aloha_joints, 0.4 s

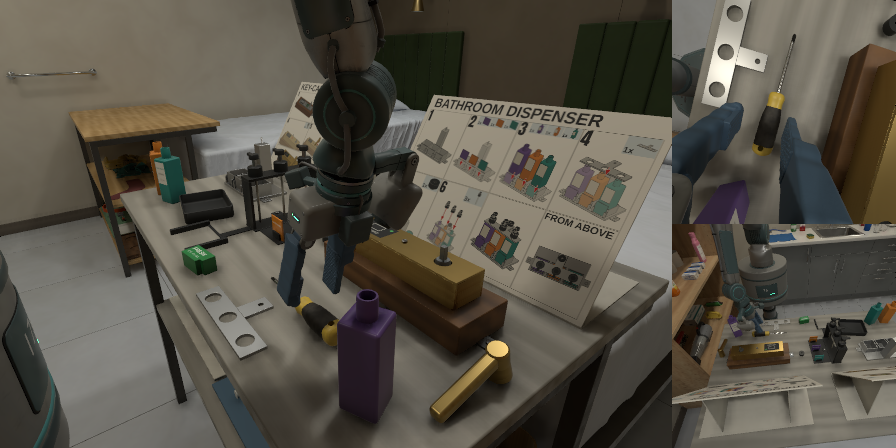R joints 18 47 116 38 25 44, 489 -86 66, 3 26 -97, 99 -13 0, 50. Torso joints 262. Camera 195 -447 357, 60 69 -40, 75 -66 -2
[0.320, 0.825, 2.020, 0.655, 0.428, 0.767, 0.56, 0.262]

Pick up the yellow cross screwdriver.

[0.330, 0.877, 1.993, 0.680, 0.412, 0.720, 0.52, 0.262]
